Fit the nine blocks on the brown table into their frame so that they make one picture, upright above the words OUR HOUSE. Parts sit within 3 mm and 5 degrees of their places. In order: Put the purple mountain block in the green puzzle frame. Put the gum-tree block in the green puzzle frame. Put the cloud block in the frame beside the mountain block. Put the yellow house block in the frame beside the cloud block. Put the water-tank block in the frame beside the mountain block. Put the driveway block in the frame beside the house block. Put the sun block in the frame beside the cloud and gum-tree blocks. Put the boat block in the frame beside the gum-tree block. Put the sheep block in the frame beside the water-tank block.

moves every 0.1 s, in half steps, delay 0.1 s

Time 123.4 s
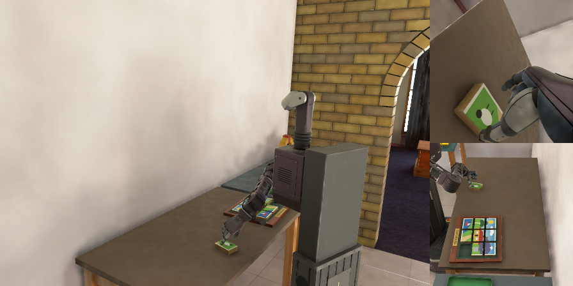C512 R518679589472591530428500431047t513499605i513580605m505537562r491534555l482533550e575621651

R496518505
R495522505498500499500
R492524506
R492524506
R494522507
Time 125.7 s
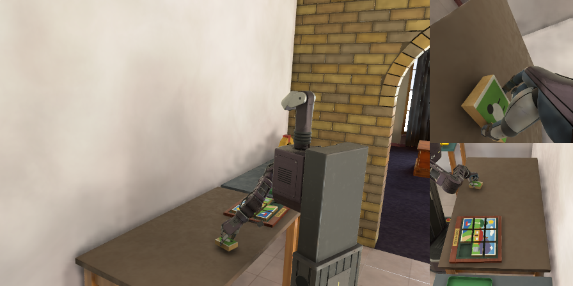C512 R515681592472592529428500431037t513505605i513571605m505537554r492534549l482533544e576621652

R496464528500492500500e501444527
R495464546501484498500t501512500i501487499m500501499r500501499l500501499
R496468565499478496500
R499474577500472494500
R499480583500468494500
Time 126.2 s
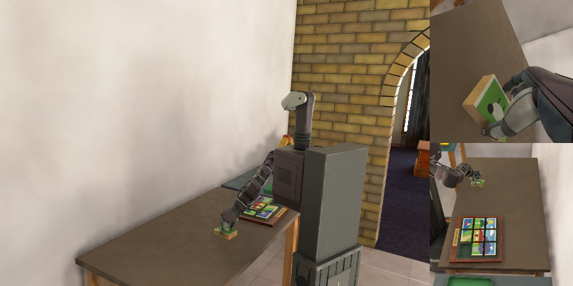C512 R515673602470592525437501423037t513505605i513571605m505538553r492535548l482534543e577607658

R501488584500464494500r500501499l500501500
R502494580499462496500
R505494578501464496500
R506494568501466496500e470428473
R510498561502466494500e491470489
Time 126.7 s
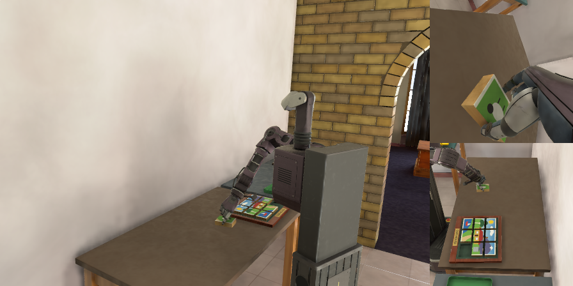C512 R515670623467593516463503407037t513505605i513571605m505538553r492536547l482535543e573578657

R514504554502468492500e507500504
R515506556502466494500e512512510
R515506556502464494500e512516510
R517508559504462495500e512520510
R518508555504464495500e508526508
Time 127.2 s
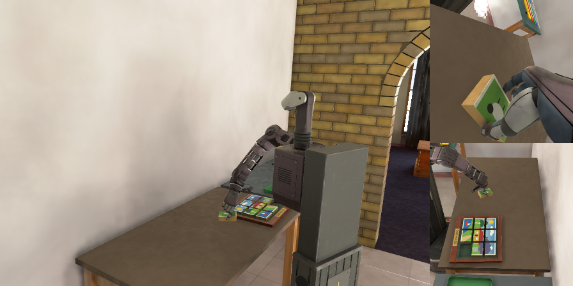C512 R519671639468594507496506400037t513505605i513571605m505538553r492536547l482535543e575578658

R517510550504466495500e507526506
R516508546503466497500e505528505
R514508539503470497500e505530505
R512508530503476497500e507530506
R511508522502484499500e505524505
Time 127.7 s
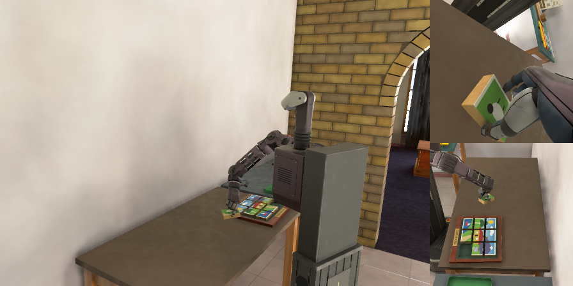C512 R523673649470595501521508403037t513505605i513571605m505538553r492536547l482535543e576584659

R507504512502490499500e501512502
R503502505502494501500e501508502
Re502500501
hold
hold
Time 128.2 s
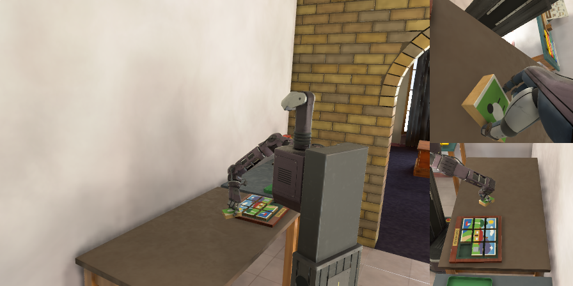C512 R524673652470595500528509404037t513505605i513571605m505538553r492536547l482535543e577587660

hold
B500499501
B499495503
B499489507
B498482510
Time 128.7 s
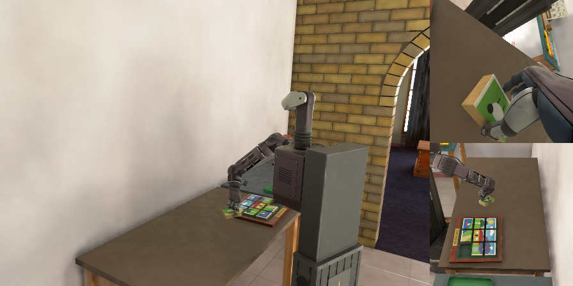C512 R525673652470595500529509405037t513505605i513571605m505538553r492536547l482535543e578587661

B497477514
B496471517
B495466521
B495460524
B494455527
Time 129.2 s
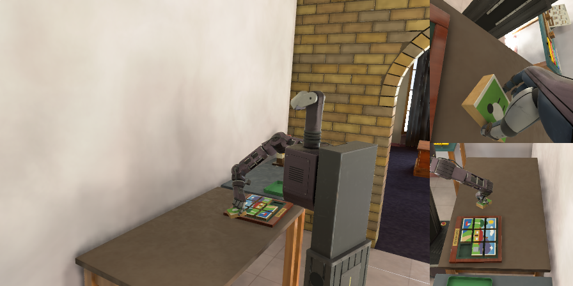C512 R532673654470595498534509406037t513505605i513571605m505538553r492536547l482535543e583587666

B494451530
B494448533
B494443535
B493439537
B492435539
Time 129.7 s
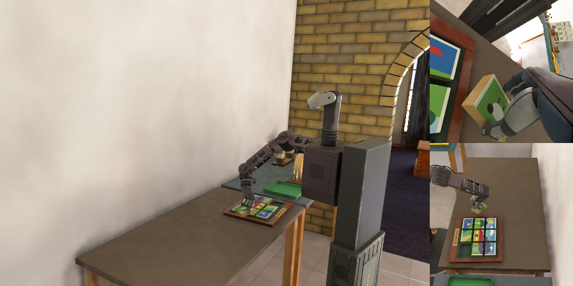C512 R545673662471595494546509412037t513505605i513571605m505538553r492536547l482535543e595587680

B492433541
B492431542
B492429544
B493429543
B493427544
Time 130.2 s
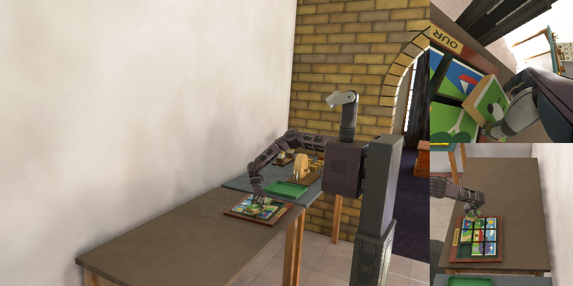C512 R559673671472595490557509419037t513505605i513571605m505538553r492536547l482535543e605587694

B492426545
B492427545
B492427545
B492429543
B492431542
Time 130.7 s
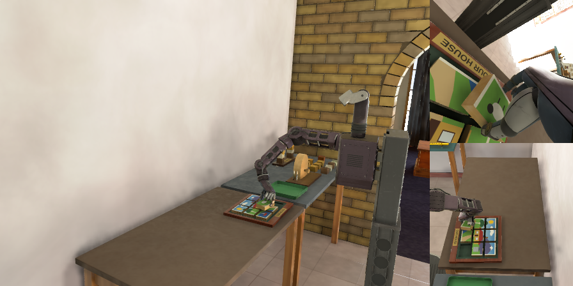C512 R574673686474595485571509430037t513505605i513571605m505538553r492536547l482535543e616587719

B492432541
B493436539
B493439537
B493441536
R500502500 B493447533
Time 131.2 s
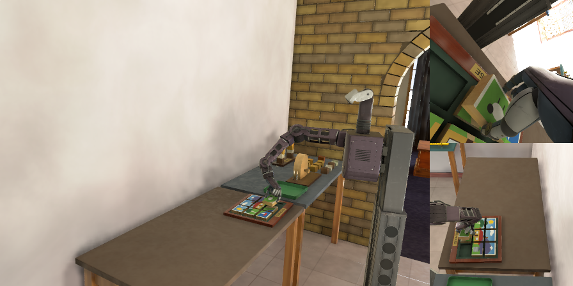C512 R584673698476595482579509440037t513505605i513571605m505538553r492536547l482535543e620587735

B494450530
B495455527
Rt500513499 B495460524
B496466521
B496471518
